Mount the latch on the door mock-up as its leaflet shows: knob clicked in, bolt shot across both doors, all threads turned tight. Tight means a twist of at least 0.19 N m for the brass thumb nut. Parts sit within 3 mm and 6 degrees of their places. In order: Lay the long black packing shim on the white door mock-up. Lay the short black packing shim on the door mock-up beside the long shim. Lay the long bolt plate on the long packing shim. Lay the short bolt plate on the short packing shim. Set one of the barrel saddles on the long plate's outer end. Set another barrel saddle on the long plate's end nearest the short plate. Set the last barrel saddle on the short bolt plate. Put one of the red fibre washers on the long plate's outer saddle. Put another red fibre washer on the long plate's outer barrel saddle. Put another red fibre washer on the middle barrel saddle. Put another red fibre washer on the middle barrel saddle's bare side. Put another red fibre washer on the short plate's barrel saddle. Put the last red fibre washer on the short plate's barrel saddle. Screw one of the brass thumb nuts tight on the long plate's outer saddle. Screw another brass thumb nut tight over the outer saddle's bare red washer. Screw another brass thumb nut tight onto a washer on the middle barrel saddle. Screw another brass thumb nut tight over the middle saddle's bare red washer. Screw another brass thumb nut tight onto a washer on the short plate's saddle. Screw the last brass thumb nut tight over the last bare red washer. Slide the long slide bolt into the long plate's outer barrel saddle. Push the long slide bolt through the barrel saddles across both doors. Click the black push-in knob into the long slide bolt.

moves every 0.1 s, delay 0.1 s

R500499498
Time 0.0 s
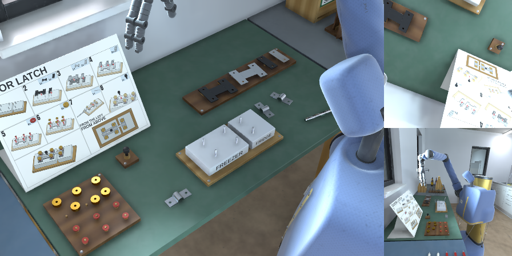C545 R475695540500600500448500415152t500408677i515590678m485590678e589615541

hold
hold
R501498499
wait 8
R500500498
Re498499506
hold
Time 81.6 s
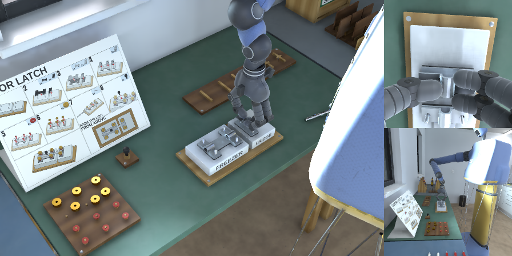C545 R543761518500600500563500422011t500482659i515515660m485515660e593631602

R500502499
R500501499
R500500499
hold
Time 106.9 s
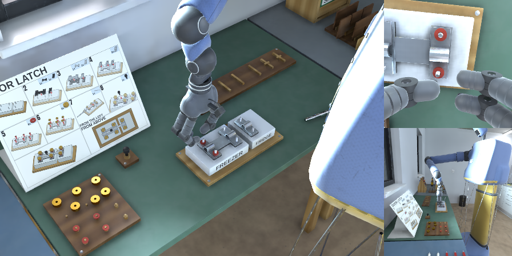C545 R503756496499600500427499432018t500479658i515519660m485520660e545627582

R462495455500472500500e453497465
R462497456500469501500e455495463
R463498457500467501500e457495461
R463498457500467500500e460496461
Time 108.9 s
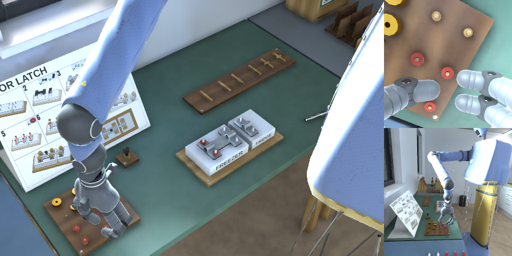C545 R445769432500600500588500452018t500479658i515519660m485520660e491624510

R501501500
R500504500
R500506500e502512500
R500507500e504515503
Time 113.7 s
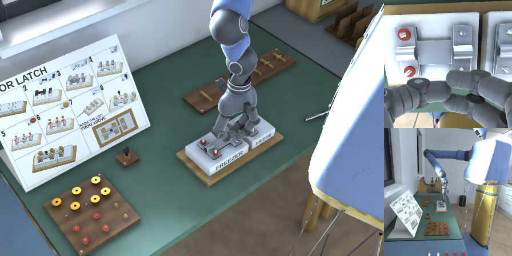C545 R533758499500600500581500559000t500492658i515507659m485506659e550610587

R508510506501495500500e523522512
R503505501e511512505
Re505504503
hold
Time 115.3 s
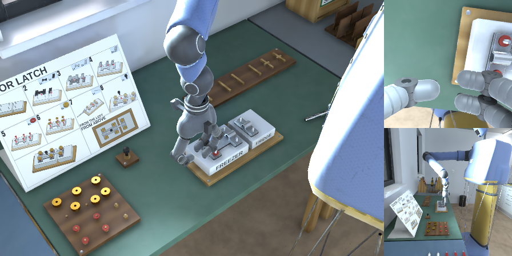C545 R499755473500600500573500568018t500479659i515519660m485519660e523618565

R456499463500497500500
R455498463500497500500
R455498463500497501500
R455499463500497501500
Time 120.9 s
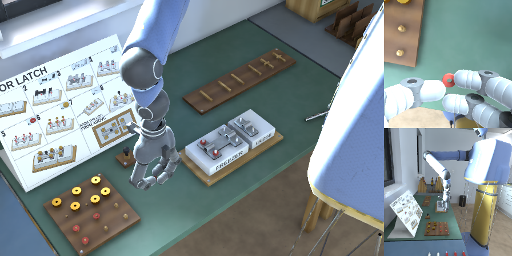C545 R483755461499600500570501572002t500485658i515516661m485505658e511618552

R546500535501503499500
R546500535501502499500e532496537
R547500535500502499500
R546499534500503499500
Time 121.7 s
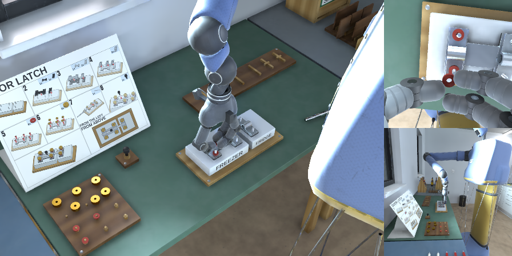C545 R522756491500600500575500566002t500485659i515516661m485505658e544617583

R535505526500503500500e548509527
R527507520501502499500e548521525
R518510512501501499500e536523517
R509510506e520514509
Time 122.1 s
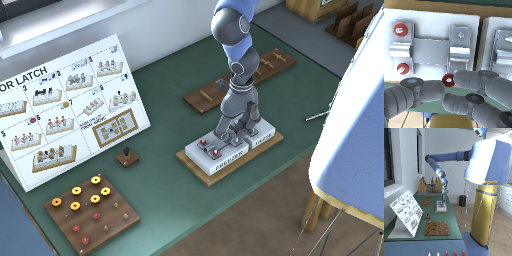C545 R534759500500600500577500563002t500485659i515516661m485505658e562624592

R503506502501501500500e508505504
hold
hold
hold
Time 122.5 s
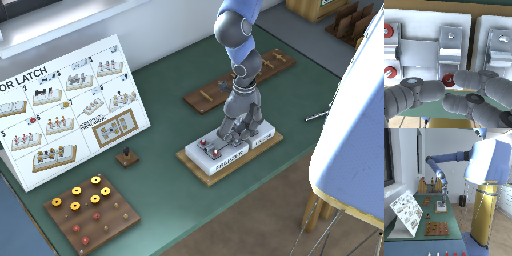C545 R535761501500600500578500563002t500485659i515516661m485505658e563625593

hold
R500499498
R500500498
R500501498
R501502498
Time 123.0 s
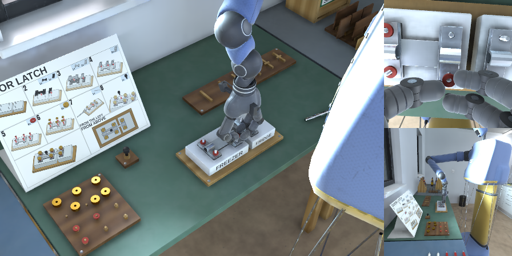C545 R535761501500600501578500563002t500485659i515516661m485505658e562625592

R501503498
R500504499
R500504499
R500504499
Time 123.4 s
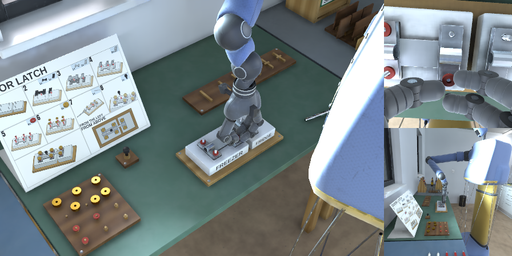C545 R535763501500600501578500563002t500485659i515515661m485505658e562627592

R500504499
R500504499
hold
hold
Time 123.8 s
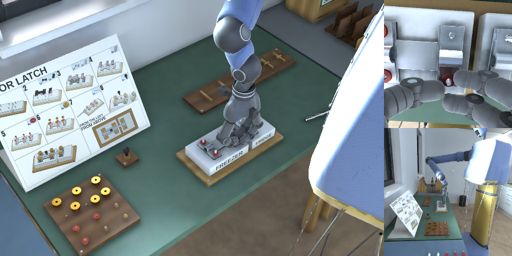C545 R535765501500600501578500563002t500485659i515515661m485505658e563628592

hold
Rt500502499i500496498
Rt500499500i500499500
Rt500498500i500502500m500502500
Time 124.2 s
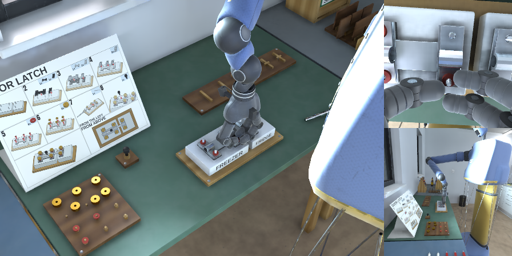C545 R535765501500600501578500563003t500485659i515515661m485505658e563628592

Rt500497500i500503500m500503500
Rt500496500i500505500m500508501
Rt500498500i500501500m500510501
hold
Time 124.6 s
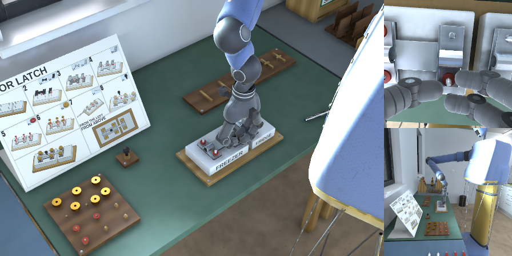C545 R535765501500600501578500563010t500482659i515519661m485509659e563628592

Rm500506501
hold
hold
hold
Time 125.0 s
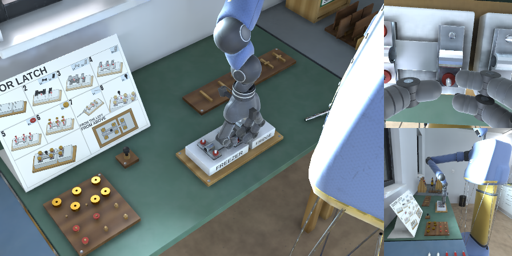C545 R535765501500600501578500563013t500481659i515518660m485517660e563628592

hold
R501491498t500498500i500502500m500503501
R499483497
R490478492
R479478486500499500500m500501500
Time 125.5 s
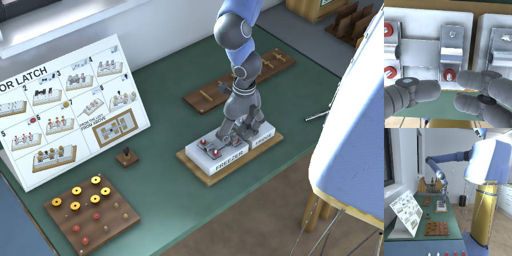C545 R533760500500600500578500563017t500480659i515519661m485519660e561625592

R466482477e465487483
R458489471500498500500e457490477
R454494469
R454496469500498500500
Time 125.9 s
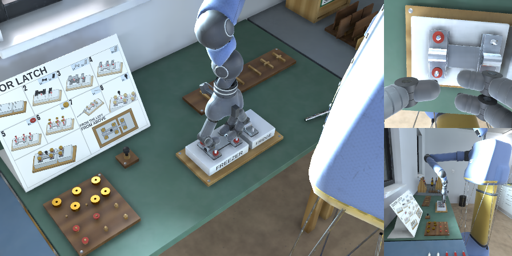C545 R517755490500600500577500564017t500479659i515519661m485519660e543621582

R455498469500497500500
R456498470500497500500
R455499470500497500500
R454498469500497501500e468501469
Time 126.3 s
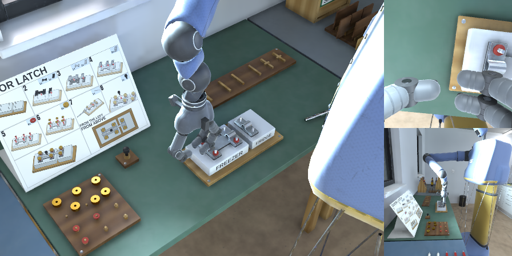C545 R498754477501600500574499567017t500479659i515519661m485519660e527622569

R454499469500497501500e468499467
R453498469500497501500
R455499470
R455499469500498501500
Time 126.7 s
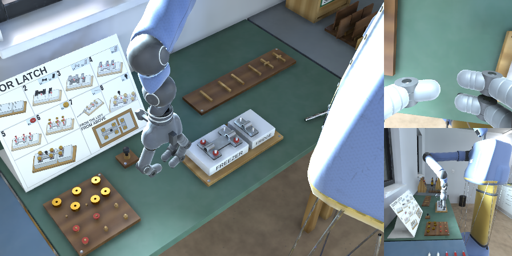C545 R478754465500600500571499570017t500479659i515519661m485519660e514622554

R455500470500497501500
R455500470500497501500
R455504470500497501500
R456508470500497501500
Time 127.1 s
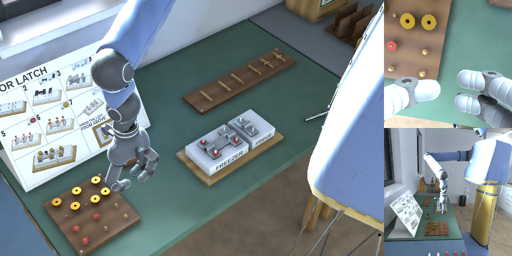C545 R458756452500600500568499573017t500479659i515519661m485519660e503624538

R460513473500497501500e481509462
R465518476500498501500e484511464
R475522482500498501500
R484523489500498501500
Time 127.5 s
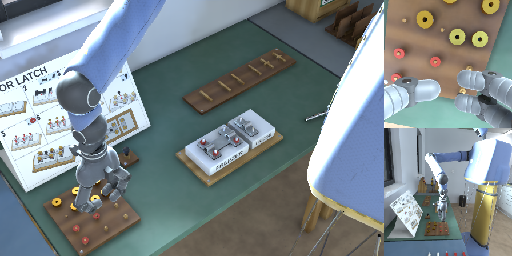C545 R443763443501600500565499576017t500479659i515519661m485519660e496628522

R492519495
R498514498500499501500
R501507499
hold
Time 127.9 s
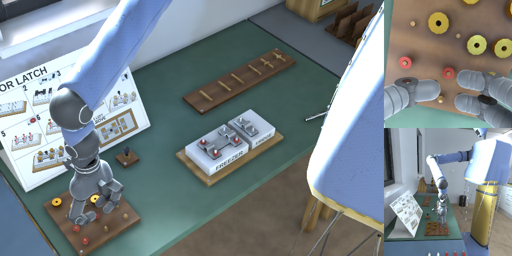C545 R441770441500600500564499577017t500479659i515519661m485519660e495632519

hold
R500501499
R500503499
R500505499
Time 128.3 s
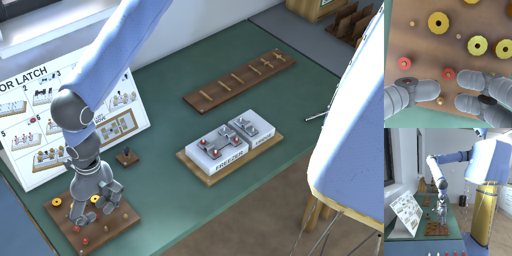C545 R441770441500600500564500577017t500479659i515519661m485519660e495633519

R500506499
R500507499
R501506499
R501503499
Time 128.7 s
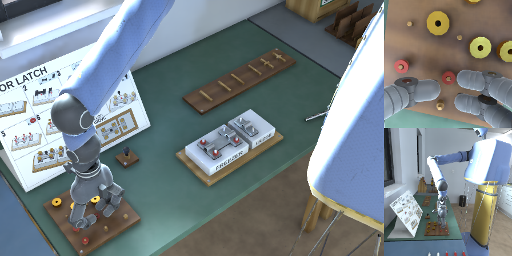C545 R441774441500600500564500577017t500479659i515519661m485519660e495635518

R500501499
hold
Rt500506500i500494500m500495500
hold
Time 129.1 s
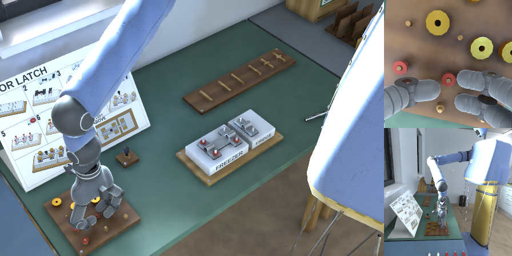C545 R441774441500600500564500577016t500480659i515519661m485519660e495635518

Rm500495500
Rt500504500i500494500m500495500
Rt500499500i500499499m500495500
Rm500495500
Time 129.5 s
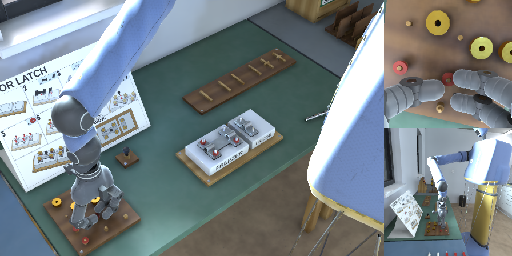C545 R441774441500600500564500577007t500484660i515515662m485512660e495635518

Rm500495500
Rt500502498i500497498m500500499
Rt500504498i500495499m500499499
Rt500506497i500494498m500499498
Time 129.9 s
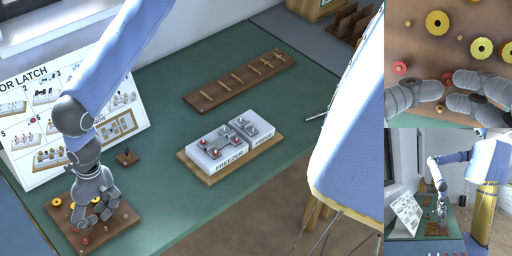C545 R441774441500600500564500577006t500484659i515514660m485509660e495635518

R501499499
Ri500493497
Ri500493496m500499499
hold
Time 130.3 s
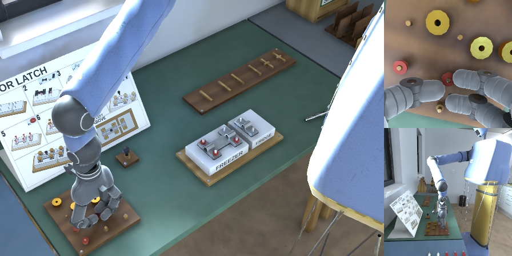C545 R441774441500600500564500577004t500485659i515515661m485508658e495635518

hold
R501491499
R502481500500501500500
R506470505500506500500
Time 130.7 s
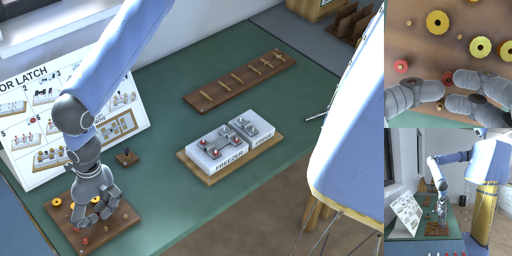C545 R441771442500600500565500576004t500485659i515515661m485508658e495633519

R514465511500513500500
R524467520500524500500
R533475527500533499500
R537483532500540499500
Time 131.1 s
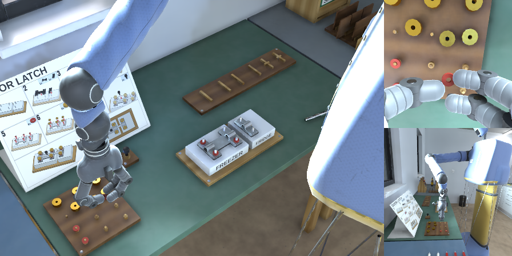C545 R450758449499600500585501552004t500485659i515515661m485508658e501629534

R539489534500543499500
R541495535500545499500e533511545
R541498534500545499500e532507541
R541499534500545499500e528493537
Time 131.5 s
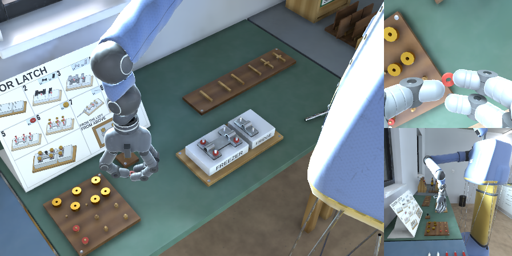C545 R466755464499600500600501491004t500485659i515515661m485508658e515632553

R540499533500544499500e530494537
R539499534500544499500e532495536
R541500534500545499500t500505498i500492495e532490535
R540499534500544499500e535493534
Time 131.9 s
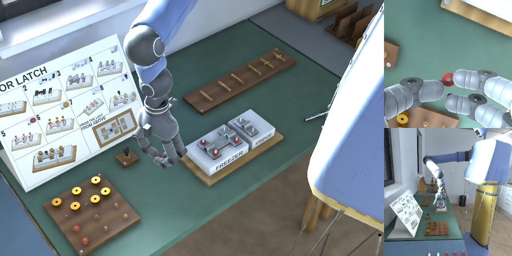C545 R483755479499600500574501432004t500485659i515515661m485508658e528628568

R540499534500545499500e542502536
R540500534500545499500e547508536
R540500534500545499500e549507534
R540501534500544499500e550506531
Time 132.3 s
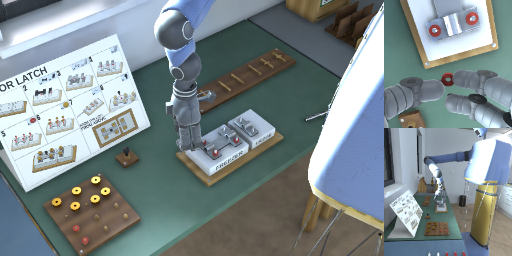C545 R501755494499600500517500401004t500484660i515514661m485508658e546630582

R539501533500544499500e552505530
R538502532500544499500e554506528
R536503530500543499500e552505524
R531505527500541500500e547503519
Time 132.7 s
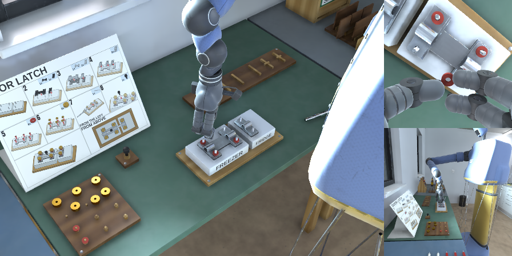C545 R517756508500600500454500411004t500484660i515514661m485508658e568632594

R525507520500536500500
R515509512500525499500
R508510506500515499500
R502506502501508500500
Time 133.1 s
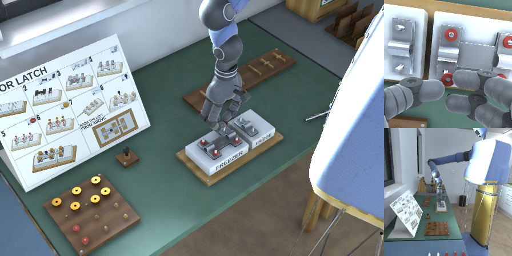C545 R524760514500600500424500436004t500484660i515514661m485508658e579634597

hold
R501498498500500500500
hold
hold
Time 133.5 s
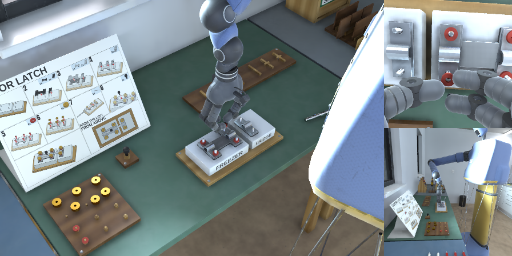C545 R524761515500600500422500438004t500484660i515514661m485508658e580635598

hold
R500500499
hold
R500501498
R500502498
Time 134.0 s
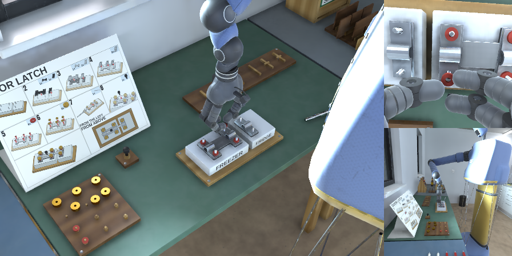C545 R524761515500600500422500438004t500484660i515514661m485508658e580635597

R500503498
R500503499
R501503499
R501504499
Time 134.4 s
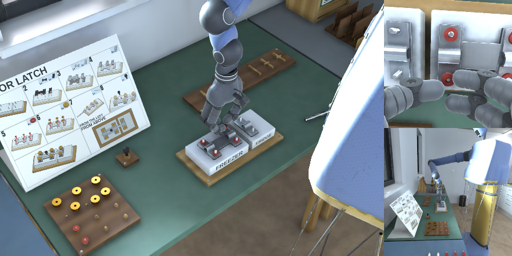C545 R524763515500600500422500438004t500484660i515514661m485508658e580636597

R500504499
R500504499
hold
hold
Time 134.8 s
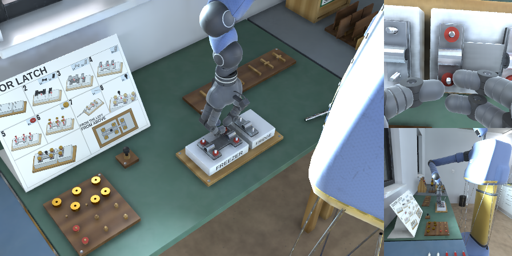C545 R524765515500600500422500437004t500484660i515515661m485508658e580638597

hold
Rt500503498i500496498
Rt500499500i500499500
Rt500498500i500502500m500502500
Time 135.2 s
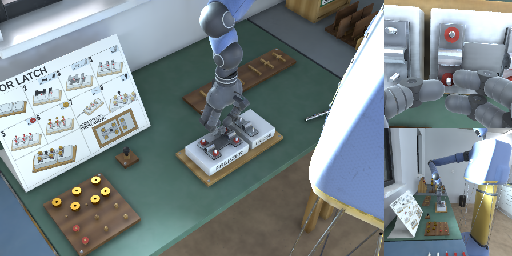C545 R524765515500600500422500437004t500484659i515515661m485508658e580638597

Rt500497500i500503500m500503500
Rt500496500i500505500m500505500
Rt500498500i500502500m500507501
Rt500499499
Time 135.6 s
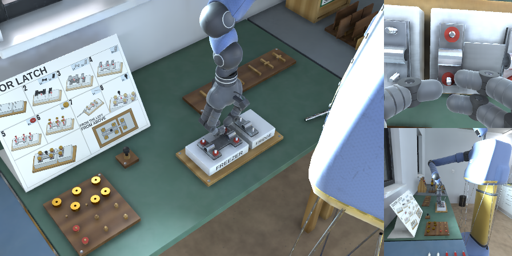C545 R524765515500600500422500438011t500481660i515518661m485511658e580638597

Rt500501499i500499499m500505501
Rm500503501
hold
hold
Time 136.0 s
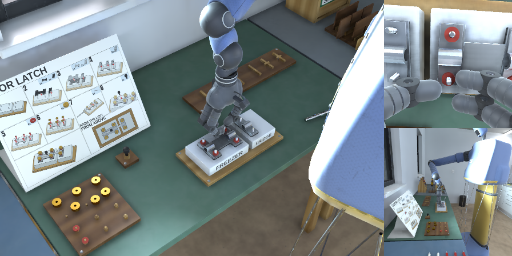C545 R524765515500600500422500438013t500482658i515517660m485517659e580638597

hold
R500491498t500497500i500502500m500503501
R499482497
R490477488500498500500t500498500e486487498
R480478478500495500500m500501500e469488491
